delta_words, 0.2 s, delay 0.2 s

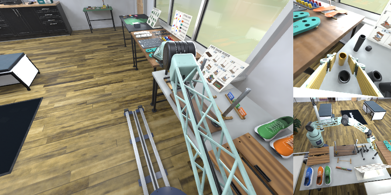R 258 678 1063, 47 71 53, 74 0 -67, 54. Base. Head 37 48. Camera 731, 0 74 67, 100 0 0

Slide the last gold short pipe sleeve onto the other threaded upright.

R up 1 tipaway 0 close 40 B500500500 E500500
